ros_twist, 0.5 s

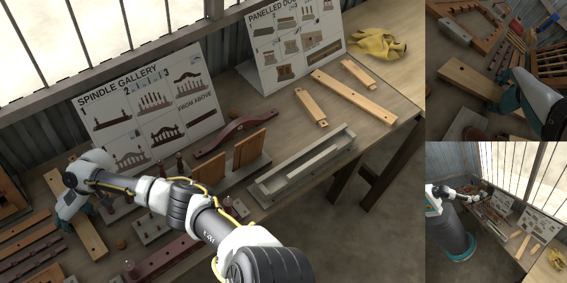R 445 -533 19, 1 0 -100, 86 51 0, 43, tips 15 17 125, 24 75 125, 6 76 125, -10 40 66, -21 39 60. Base. Camera 99 -57 1051, -5 -57 -82, -100 9 0

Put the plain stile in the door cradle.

twist: {linear: {x: 0.000, y: 0.000, z: 0.000}, angular: {x: 0.00, y: 0.00, z: 0.00}}
gripper: {position: 0.023}
thumb: {thumb_x: 0.006, thumb_y: 0.067, thumb_z: -0.022}
index: {index_x: -0.004, index_y: -0.032, index_z: -0.008}
middle: {middle_x: -0.002, middle_y: -0.033, middle_z: -0.010}
ring: {ring_x: 0.000, ring_y: 0.000, ring_z: -0.006}
little: {little_x: 0.002, little_y: -0.001, little_z: -0.006}
cmd_vel: {linear: {x: 0.000, y: 0.000}, angular: {z: 0.000}}
